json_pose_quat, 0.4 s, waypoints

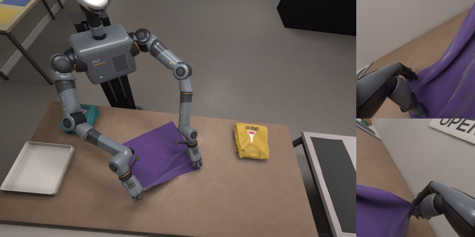R 767 -145 117, 23 2 -97, 97 8 23, 0, tips 16 43 124, 24 53 126, 6 50 126, -13 48 121. L 735 208 17, 1 -2 -100, -100 6 -2, 76, tips 16 -2 125, 28 -91 126, 6 -99 125, -17 -96 121. Base. Camera 908 -82 1085, -39 30 -87, 50 86 7
{"right": {"position": [0.767, -0.145, 0.117], "rotation": [0.080, 0.672, 0.731, 0.085], "gripper": 0.000, "thumb": [0.016, 0.043, 0.124], "index": [0.024, 0.053, 0.126], "middle": [0.006, 0.050, 0.126], "ring": [-0.013, 0.048, 0.121]}, "left": {"position": [0.735, 0.208, 0.017], "rotation": [0.002, 0.687, -0.727, 0.012], "gripper": 0.076, "thumb": [0.016, -0.002, 0.125], "index": [0.028, -0.091, 0.126], "middle": [0.006, -0.099, 0.125], "ring": [-0.017, -0.096, 0.121]}, "base": [0.000, 0.000, 0.000]}

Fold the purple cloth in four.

{"right": {"position": [0.768, -0.144, 0.116], "thumb": [0.021, 0.074, 0.109], "index": [0.022, 0.034, 0.117], "middle": [0.006, 0.039, 0.120]}, "left": {"position": [0.736, 0.209, 0.012], "rotation": [0.000, 0.687, -0.727, 0.014], "gripper": 0.079, "thumb": [0.017, -0.001, 0.125], "index": [0.028, -0.093, 0.126], "middle": [0.006, -0.100, 0.125], "ring": [-0.017, -0.093, 0.121]}}
